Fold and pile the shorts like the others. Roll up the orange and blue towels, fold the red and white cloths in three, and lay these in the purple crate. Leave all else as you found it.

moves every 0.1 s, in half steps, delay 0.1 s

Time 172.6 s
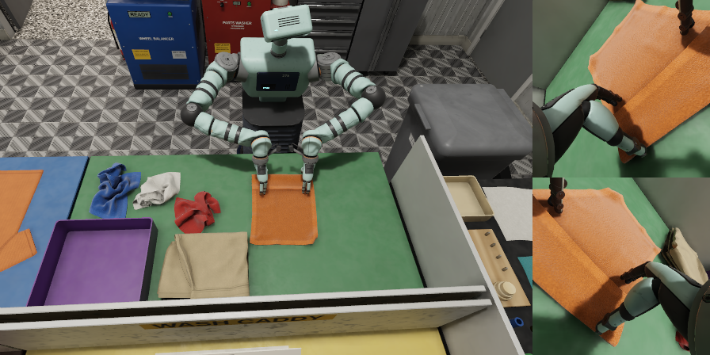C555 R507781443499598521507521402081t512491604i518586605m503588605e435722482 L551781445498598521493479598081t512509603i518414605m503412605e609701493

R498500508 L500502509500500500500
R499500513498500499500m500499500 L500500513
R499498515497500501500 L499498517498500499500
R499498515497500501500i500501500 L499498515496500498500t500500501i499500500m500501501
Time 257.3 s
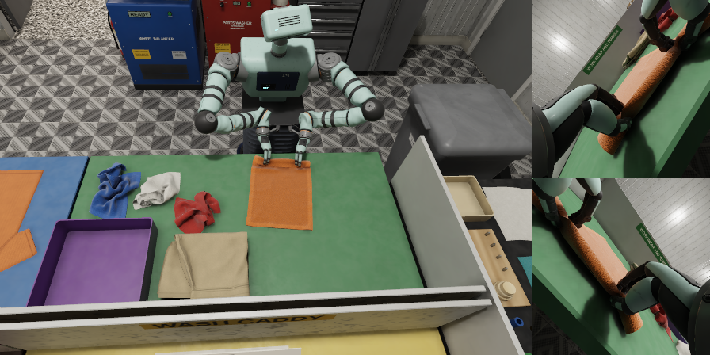C555 R510784474498589454515455412007t514532602i517551604m503552604e448729479 L546784472497589454523545586005t514467603i517450604m503448605e615718494

Li500505499m500503499
Rt500504499i500496499 Lt500495499
hold
Ri500495499 Lm501503499
Rt500505499m500498500 Lt500494498i500505498
R499496502503500499500 L500496500503500499500i500506498m500504499
R500490500512500499500i500495499e483490503 L499492497512500499500
R499486497519500498500t500506498i500494499m500498499e471492506 L499488497519500498500
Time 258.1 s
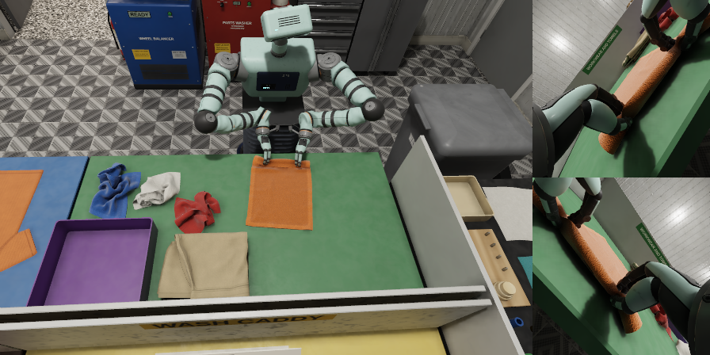C555 R510784474498589455515456412006t514532603i517551604m503551605e448729479 L546784472497589455523544587004t514467603i518451605m504450605e615717494

R499486497522500499500m500498499e468492507 L499486497521500499500
R499486497522500499500m500498499e471490506 L499486497522500499500
R499486497523500498500t500507498i500494498 L500484496525500499500
R499486497523500498500m500498500 L500484496525498499500
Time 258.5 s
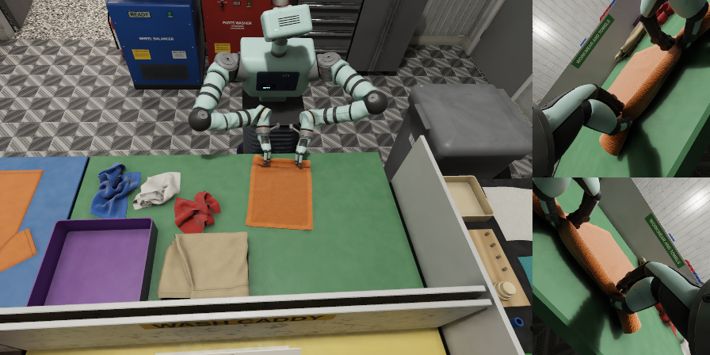C555 R510782473498595470515470406006t514532603i517550605m503550604e441727480 L546782471498595470524530592003t514467603i518452605m503451605e615708495

R500484496523500498500 L497484496523500498500
R500486496525500499500 L500488496525500499500
R500490496529500500500t500508497m500498499 L501490494528500498500
R501494494531500499500 L498492495529500498500
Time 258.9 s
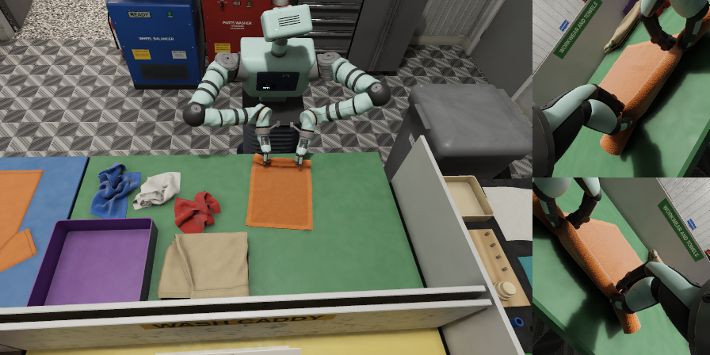C555 R510779473499599488514488402005t514531604i518549605m503549605e437721481 L546780471500599488523511597003t514467603i518452604m503451605e616699497

R499494493532500497500 L498494495534500498500
R498494495535500496500 L499494493534500498500
R498494495535500496500 L499492493534500498500e483472499
R499494493534500498500 L501494494536500499500e478480494
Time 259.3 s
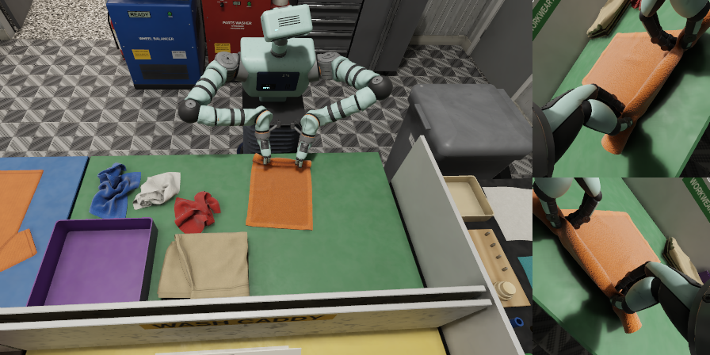C555 R510779472500599513514513402004t514532603i518549605m503548604e433718482 L546779470501599513523487596003t514468603i518452604m503451605e614693498

R499496493536500499500 L499496493537500497500
R499496493537500497500 L499496493535500496500
R499496493535500496500 L501496494534500498500
R499496493534500498500 L501496494534500498500
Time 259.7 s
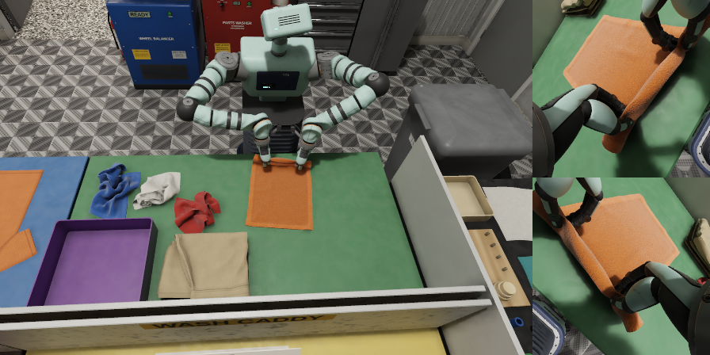C555 R510778471502592540515539409004t514532603i518549605m503548604e431718483 L546778469502592539523462589003t514468603i518452604m503451604e610690497

R500498496534500498500 L500496496534500498500
R500498496527500499500 L499498497529500500500
R500500496513500500500 L498502499515500501500
R499504497 L499504497
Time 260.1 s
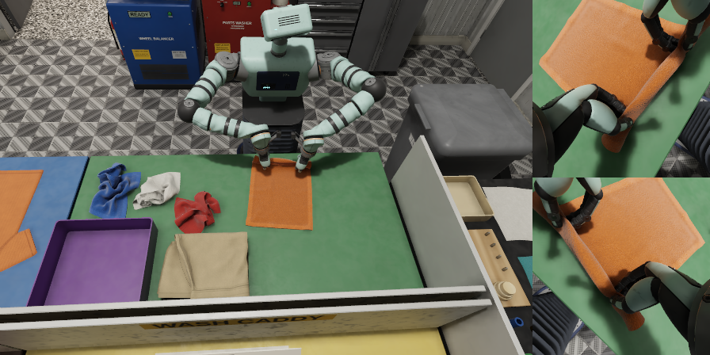C555 R510778470503579561515560421004t514532603i518549605m503548604e433719482 L546778468503580560523441577003t514468603i518453604m503451604e607694494

R498506499 L501504498
R499506497 L501506498
R500506496 L499506497
R500504496 L500504496
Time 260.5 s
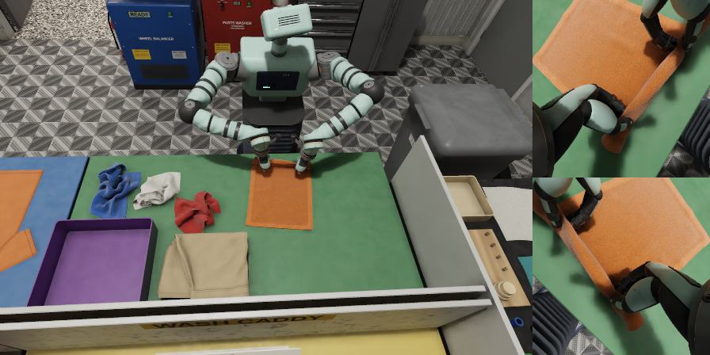C555 R510779469503578562515561422004t513532603i518549605m503548604e434720482 L546779467503579562523439576003t514468603i518453604m503451604e606696493

R499502493 L499504493
R500502491 L499502493
R500502491 L500502491
R499500493 L499500493
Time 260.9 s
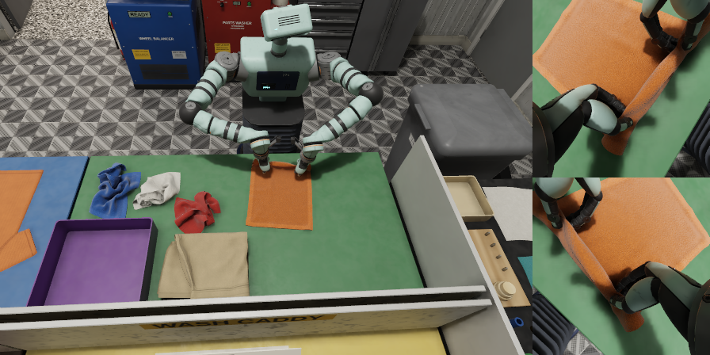C555 R510781467503579562515561422004t513532603i518549605m503548604e434721482 L546781465503579562523439576003t514468603i518453604m503451604e606697492

L499498497
hold
L501498503
hold
hold
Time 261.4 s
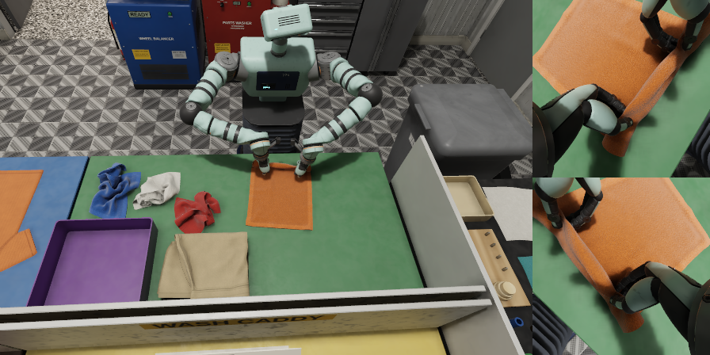C555 R509781465503579562515561422004t513532603i518549605m503548604e434721482 L546781464503579562523439576003t514468603i518453604m503451604e605698492

R500492509 L500490509
R500488518 L501486516
R500490518 L500490518
R500496513 L501496516
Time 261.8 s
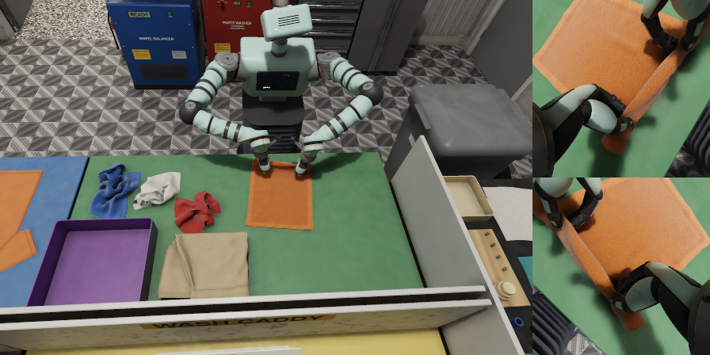C555 R510780468503579562515561422004t513532603i518549605m503548604e434720482 L546780465503579561523440576003t514468603i518453604m503451604e606697493

R500498513 L500500513
R500500513 L501500512
R501502507496500500500 L501502507496500500500
R500504504488500501500 L500504504489500499500
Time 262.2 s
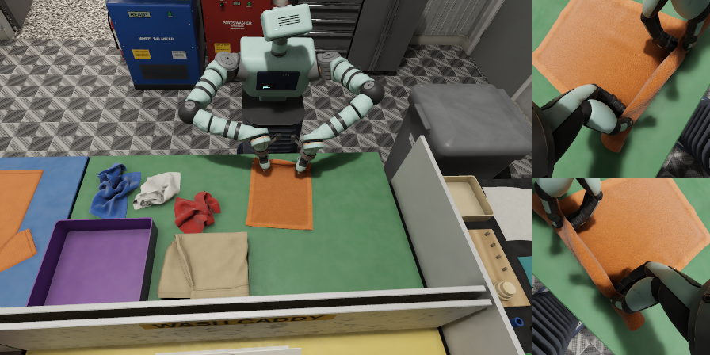C555 R510780470503579561515560422004t513532603i518549605m503548604e433720482 L546780468503579561523440577003t514468603i518453604m503451604e607696493

R498504504487500500500 L501504503485500499500
R499502502485500499500t500507498 L501502503484500501500e501492503
R500500500482500500500t500505499i500496499m500499500 L499500502481500502500t499495499i500503500m500501500
R501498498479500501500 L500498500479500501500t499501500i500498500m500498500
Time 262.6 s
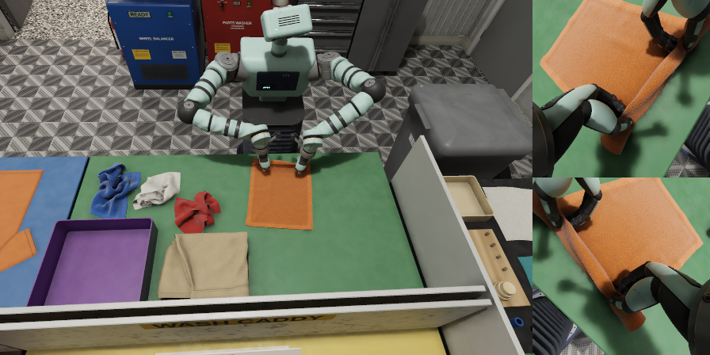C555 R510782470503585552515551416004t513532603i518549605m503548604e432721483 L546782468502585552523449583003t514468603i518452604m503451605e607694494

R501496498479500501500t500502499i500498499m500501500 L499496497482500500500t499505501i500496501m500497501
R499496497484500501500t499497500i500501500m500503500 L500496496484500501500t499506501i500496501
R500496496487500500500t499493501i500505501m500505501 L500496496487500500500t499508500i500495500m500496500
R500496496488500501500 L499496497488500501500t499505500i500498500m500498500
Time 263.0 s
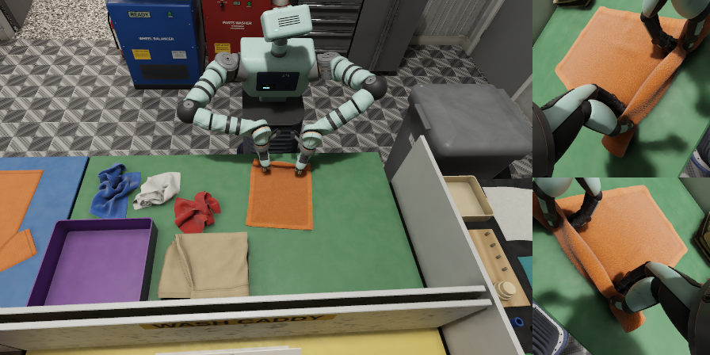C555 R510782468502591540515540409008t513530604i518550605m503551604e432720483 L546782466502592540523461589012t513473604i518448606m503448605e608692495

R500496496488500501500t500492501i500506500m500505501 L500496496488500501500t499504500i500496500m500496500
R501496494487500500500t500497500i500502500m500502500 L501496494487500500500t500502500
R499496493487500500500t500496500i500504500m500504500 L500496496487500500500t500503500i500496500m500496500
R498496495488500501500t500499500i500501500m500502500 L498496495489500499500t500502500
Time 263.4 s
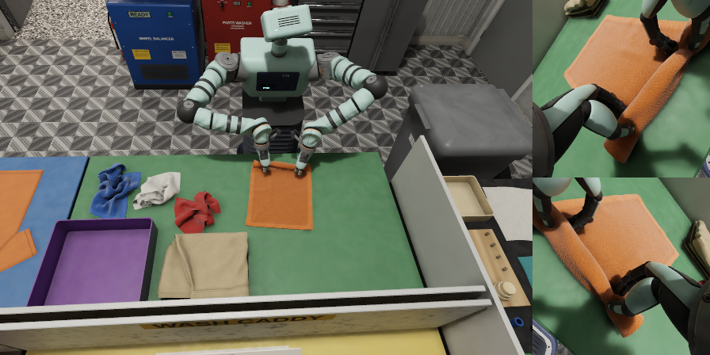C555 R510782466502595531515531406020t513523605i518555606m503555605e432720483 L546782464501595531523469592021t513477604i518444605m503444605e609691496

R499496493491500500500t500496500i500504500m500504500 L499498493491500500500t500503500i500496500m500496500
R499498493491500500500t500498500i500502500m500502500 L499498493491500500500i500498500m500498500
R500498491488500501500t500496500i500504500m500503500 L500498491488500501500t500503500i500497500m500497500
R500496491484500501500t500498500i500502500 L500496491484500501500e498500499
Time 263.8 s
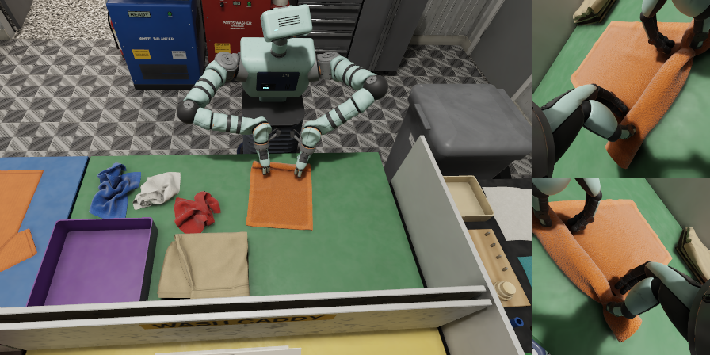C555 R509782464501597524515524404027t513520605i518559606m503559605e432720483 L546782462501597524523476594027t512480604i518441605m503441605e609691496

R500496491484500501500t500496500i500503500m500503500 L500496491484500501500t500503500i500497500m500497500e498500499
R500496491487500500500 L500496491487500500500e499506497
R500496496491500500500 L500498496491500500500i500499500e504512497
Rt500499500
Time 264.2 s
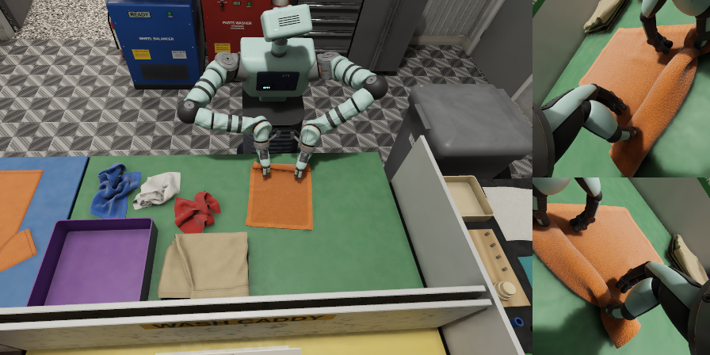C555 R509782461501599514514513402034t513516605i518562606m503562605e432721483 L546782459500599514523487596033t512483604i518438605m503438605e609692496

hold
R499498502
hold
hold
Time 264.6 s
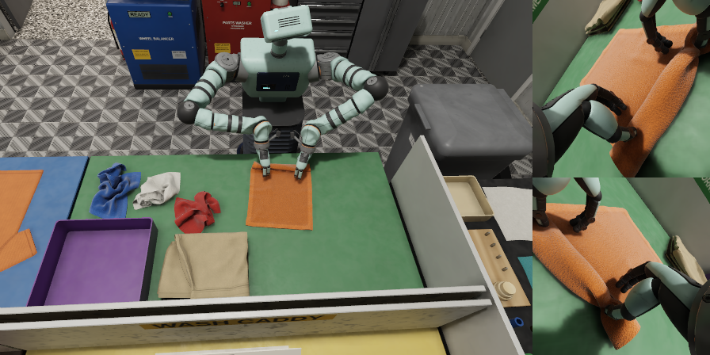C555 R509782461501599513514513402035t513515605i518562606m503562605e432721483 L546782459500599513523487596033t512483604i518438605m503437605e610692496

R499498497498500499500 L499496497498500499500
R499496493i500501500m500501500 L499496493496500500500t500501500i500499500
R500496491497500501500 L499496493494500499500
R500496491496500500500 L499496493494500499500
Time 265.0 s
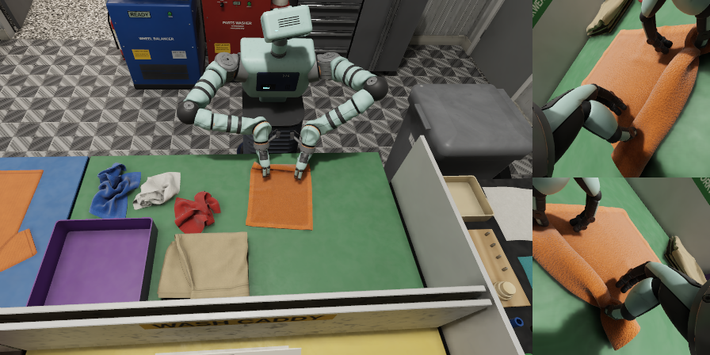C555 R509781460501599512515512402035t513515605i518563606m503563605e432721483 L546781458500599511523489597034t512484604i518437605m503437605e610693496

R500496491496500500500 L499498493495500502500
R500496491496500500500 L499498493495500502500m501499500
R500496491496500500500 L501496494496500500500
R499496493493500501500m500501500 L501496494494500499500t500501500m500499500
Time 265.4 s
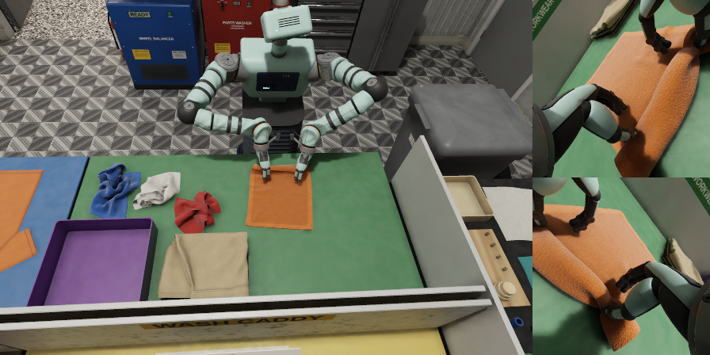C555 R509781457500600509515509401036t513515605i518563606m503563605e432721483 L546781456500600507523493597035t512484604i518437605m503437605e610694495

R499498493493500501500 L499496493493500501500
R500498491494500499500i500501500 L498498495493500501500i500499500
R500496491494500499500t500500499 L499498493493500501500
R499496493493500501500 L499496493494500499500
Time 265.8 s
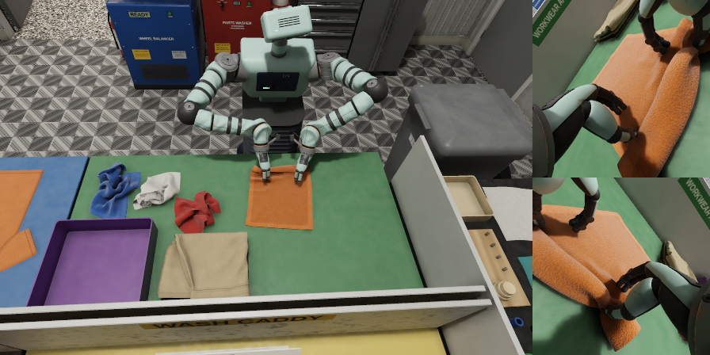C555 R509781455500600504515504401036t513515605i518564606m503564606e432722483 L545781454500600502523498597036t512485604i518436605m503436605e610695495

L500496496496500500500
L500498500
hold
hold
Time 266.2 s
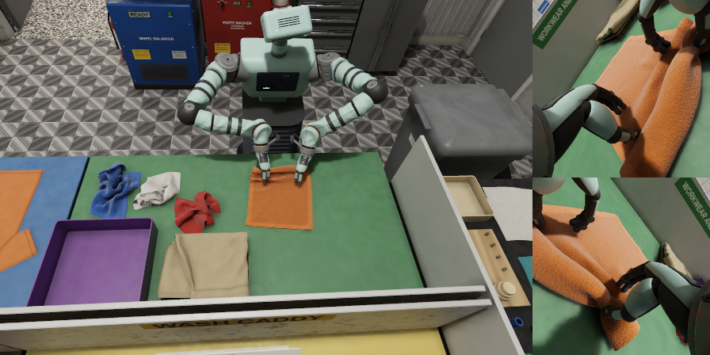C555 R509781454500600502515502401037t513515604i518564606m503564606e432722483 L545781452500600499524501597036t512485604i518436605m503436605e610696495

R498490504498504499500t500499501i499501500m500501500 L502490505500496500500t501501500i500499500m500499500
R496482505498506499500t500498501i499502500m500502500 L504482506500494500500t501502500i500498500m500498500
R495478506497508501500i500502500 L506478507500494500500
R495480506497508501500t500498500i500502500m500502500 L506478507500492500500t500503500i500498500m500498500
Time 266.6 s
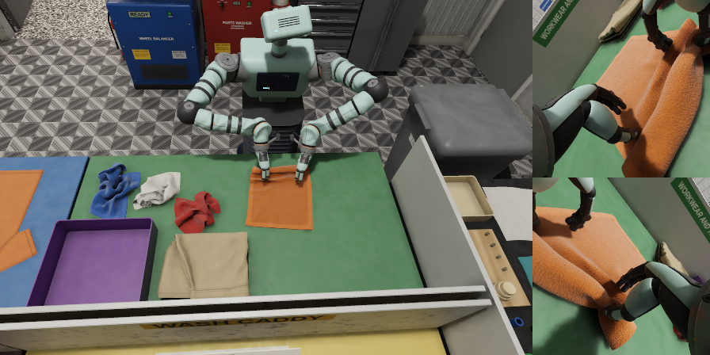C555 R509780454500600501512501401039t512513604i518565606m503565606e432721483 L546780453499600499521501598038t513486604i518435605m503435605e611695495

R495480506498508499500 L506478505500492500500t500502500
R495480506498506499500i500502500m500502500 L506480507499492497500t500502500i500498500m500498500
R498488508493504501500t500499500 L503486517496496498500
R499496511488502503500t500498500 L501494525491498500500t500502500m500498500e505498503
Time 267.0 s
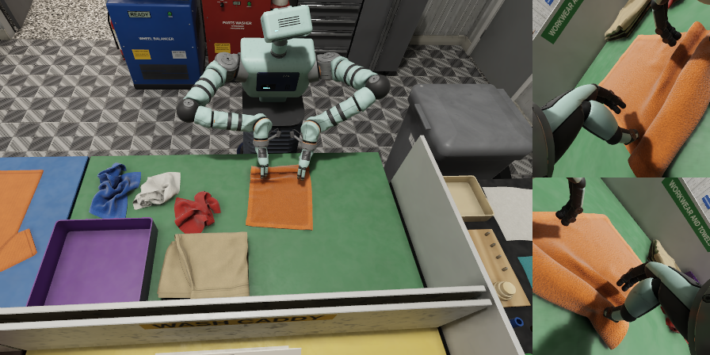C555 R507775455500600498506498400043t512512604i518567606m503567606e432718483 L547775454500600499515501599043t513488604i518433605m503433605e611692497

R500498513486500502500i500501500 L502496528488500501500e504502502
R500498513485500499500t500498500i500502500m500502500 L502496528488500501500t500502500i500498500m500498500
R500498513485500499500 L502498529488500501500
R501498512486500502500t500498500i500502500m500502500 L501496527489500499500t500502500i500498500m500498500
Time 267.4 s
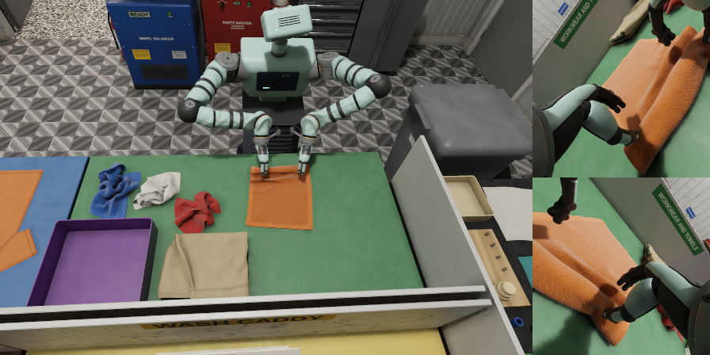C555 R507776457500599488506488401046t512510604i518569606m503569606e433719482 L548775460499600490515510598046t513490604i518431605m503431605e613691498

R501498512486500502500 L501496527489500499500
R501498512487500500500t500498500i500502500m500502500 L500498529491500500500t500502500i500498500m500498500
R500498513488500501500 L500496529491500500500
R500500513488500501500 L501496527489500499500i500499500
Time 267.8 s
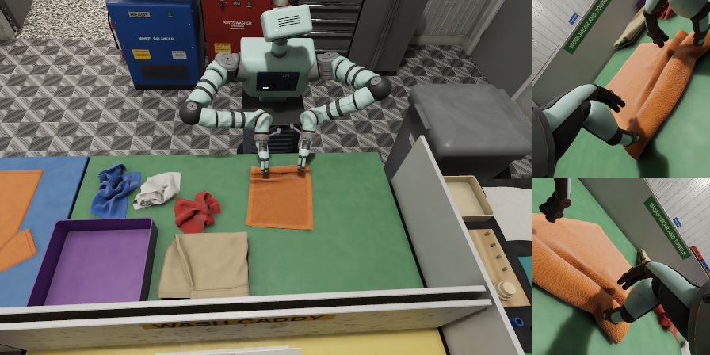C555 R507776459499597477506477403050t512508604i518571606m503571606e434721482 L548775465499599483515517597050t513492604i518429605m503429605e614693497

R501502512485500499500 L501502521484500501500
R501504507480500500500 L501508512479500501500
R500506504479500501500 L501510507478500501500m500501500
R499508506479500501500 L498510508475500501500
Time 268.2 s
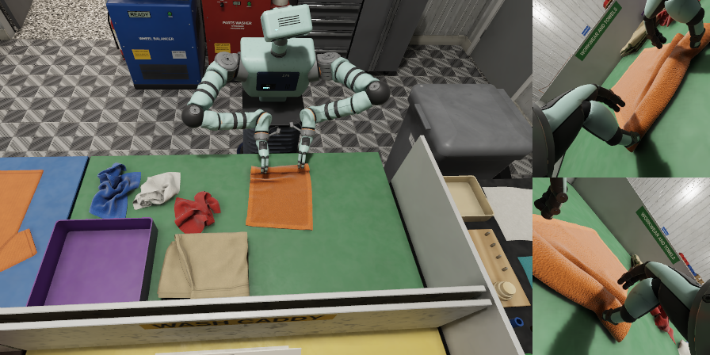C555 R508777460499594465506465406051t512508604i518571606m503571606e436724481 L548776468499595470515530594051t513492604i518429605m503429605e614698496

R501508507479500501500e507540503 L498510510475500501500e506566492
R501508507479500501500e503554508 L499510511478500501500m501500500e516578499
R501508507479500501500e499560513 L500510509477500502500e516580503
R499508506479500501500e497558516 L500512509475500501500t500501500i500499500m500499500e514578507
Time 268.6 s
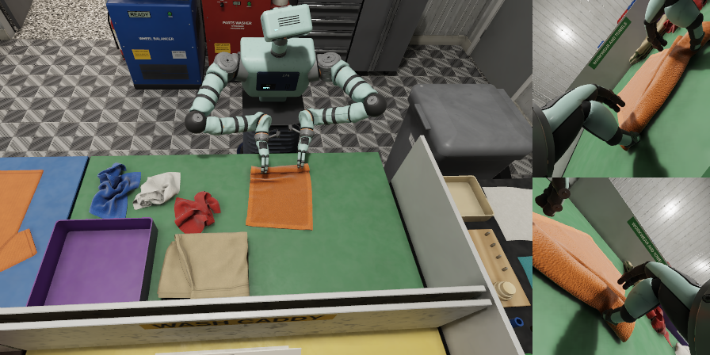C555 R508779461498587451507452413051t512508604i518571606m503571606e437733482 L548778469498589454514546588051t513492604i518429605m504429605e615712494

R500508504479500501500e499554517 L500510509475500501500e513574510
R499508506482500500500t501502500i500498500m501498500e499546517 L498510508479500501500t500498500i500502500m500501500e513566515
R500506504t501504500i500499500e497530512 L500508504t500495500m500502500e510542511
R499504502500500500500t501506500i500498500e497512507 L500506500500500500500t501494500i499503500e507514508
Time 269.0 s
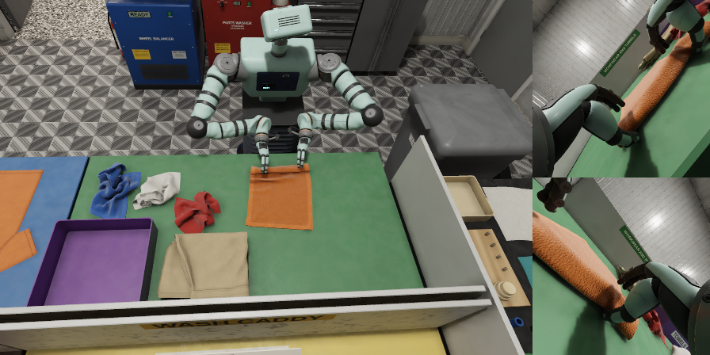C555 R508781461497580440507441420049t512509604i518571606m503571606e436746486 L548780470497580440514559579049t512491604i518429605m504429605e618728496

R498504499504500500500t500506500i500497500m500498500e496504505 L499504497504500500500t501495500i500504500m500503500
R499502497505500498500i500497500m500497500e496502503 L499504497505500498500t500497500m500503500
R501502498503500499500t500503500i500496500m500497500 L498502499503500499500t500497500i500504500m500504500
R501500498497500501500t500503500m500496500 L498502499497502501500t500498500i500503500m500504500
